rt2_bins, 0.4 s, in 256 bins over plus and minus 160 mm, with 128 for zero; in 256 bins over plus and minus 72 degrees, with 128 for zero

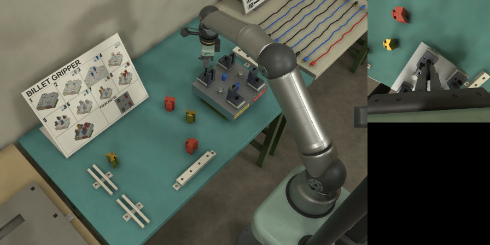R 629 -110 193, 1 0 -100, 65 -76 1, 6. Base. Camera -17 663 1251, 40 -40 -82, -71 -71 0

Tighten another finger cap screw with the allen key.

0 129 127 128 129 128 36 254 128 128 128
